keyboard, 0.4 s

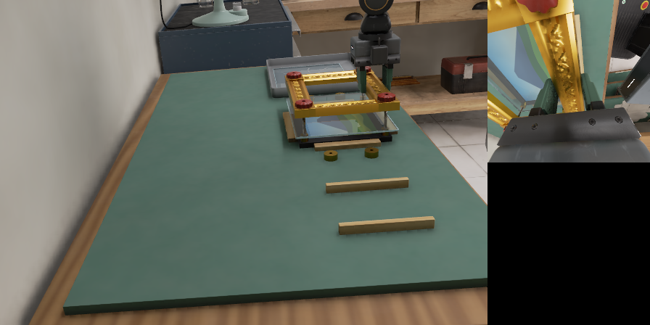R 259 347 1106, 0 100 0, 100 0 0, 41. Base. Camera 448, -3 42 91, 100 8 0

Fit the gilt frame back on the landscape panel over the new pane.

> d1 f7 x10
